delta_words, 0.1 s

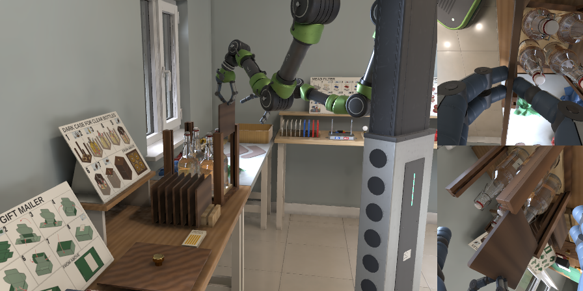R 164 261 1989, -74 66 -13, 62 59 -52, 126, tips 0 -75 145, 12 74 146, -12 74 146. L 36 202 1856, 6 100 -2, -94 6 33, 1, tips 0 10 144, 12 -9 146, -12 -9 146. Base. Camera 1414, 0 21 98, 100 1 0

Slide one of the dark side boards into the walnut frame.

R left 1t500500500i500500500m500500500 L left 1 down 35 away 1 tipaway 0 close 1t500473484i500524487m500523488 B500500500
